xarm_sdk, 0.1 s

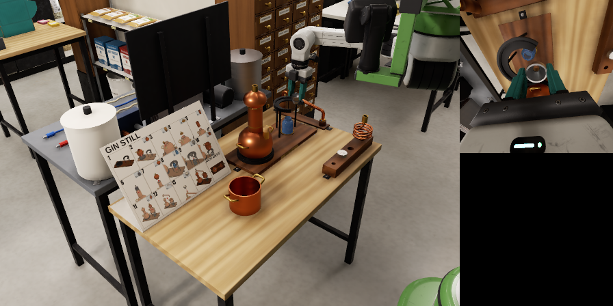R 799 -309 206, 5 -1 -100, -98 21 -5, 41. Base. Camera 278 1081 921, 43 -71 -56, -87 -50 -4
arm.set_servo_cartesian([798.6, -309.4, 205.7, -177.2, 0.3, -102.2])
arm.set_gripper_position(368)
base.move(0.0, 0.0, 0.0)

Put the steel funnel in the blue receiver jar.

arm.set_servo_cartesian([829.0, -314.7, 183.2, -176.3, -0.2, -102.2])
arm.set_gripper_position(278)
